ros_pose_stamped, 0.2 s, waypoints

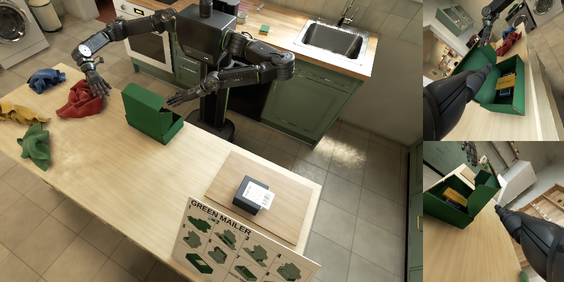R 587 -271 976, 18 22 -96, 37 89 27, 26, tips 46 87 63, 22 121 81, 3 129 86, -15 121 82, -33 104 71. L 431 119 977, 11 -15 -98, -55 81 -19, 24, tips 47 -87 62, 22 -119 84, 3 -129 86, -15 -121 82, -34 -102 74. Base. Camera 1072 589 1769, -53 -26 -81, -50 87 5
right_pose: {position: {x: 0.5872, y: -0.2709, z: 0.9762}, orientation: {x: 0.201, y: 0.969, z: 0.127, w: 0.067}}
right_gripper: {position: 0.0255}
right_thumb: {thumb_x: 0.0464, thumb_y: 0.0869, thumb_z: 0.0629}
right_index: {index_x: 0.0225, index_y: 0.1211, index_z: 0.0810}
right_middle: {middle_x: 0.0035, middle_y: 0.1290, middle_z: 0.0855}
right_ring: {ring_x: -0.0150, ring_y: 0.1215, ring_z: 0.0822}
right_little: {little_x: -0.0333, little_y: 0.1040, little_z: 0.0709}
left_pose: {position: {x: 0.4308, y: 0.1190, z: 0.9768}, orientation: {x: -0.294, y: 0.951, z: -0.089, w: 0.033}}
left_gripper: {position: 0.0238}
left_thumb: {thumb_x: 0.0468, thumb_y: -0.0874, thumb_z: 0.0623}
left_index: {index_x: 0.0219, index_y: -0.1188, index_z: 0.0837}
left_middle: {middle_x: 0.0034, middle_y: -0.1288, middle_z: 0.0856}
left_ring: {ring_x: -0.0148, ring_y: -0.1211, ring_z: 0.0823}
left_little: {little_x: -0.0335, little_y: -0.1016, little_z: 0.0737}
base: {forward: 0.0000, left: 0.0000, turn_left: 0.000}

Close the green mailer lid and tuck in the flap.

right_pose: {position: {x: 0.5871, y: -0.2703, z: 0.9762}, orientation: {x: 0.201, y: 0.969, z: 0.126, w: 0.067}}
right_thumb: {thumb_x: 0.0467, thumb_y: 0.0866, thumb_z: 0.0632}
right_index: {index_x: 0.0225, index_y: 0.1222, index_z: 0.0802}
right_ring: {ring_x: -0.0151, ring_y: 0.1216, ring_z: 0.0821}
right_little: {little_x: -0.0334, little_y: 0.1049, little_z: 0.0703}
left_pose: {position: {x: 0.4405, y: 0.1816, z: 0.9873}, orientation: {x: -0.244, y: 0.966, z: -0.085, w: 0.025}}
left_gripper: {position: 0.0239}
left_thumb: {thumb_x: 0.0469, thumb_y: -0.0878, thumb_z: 0.0624}
left_index: {index_x: 0.0230, index_y: -0.1210, index_z: 0.0806}
left_middle: {middle_x: 0.0034, middle_y: -0.1289, middle_z: 0.0855}
left_ring: {ring_x: -0.0147, ring_y: -0.1209, ring_z: 0.0825}
left_little: {little_x: -0.0339, little_y: -0.1032, little_z: 0.0713}
base: {forward: 0.0000, left: 0.0001, turn_left: 0.000}
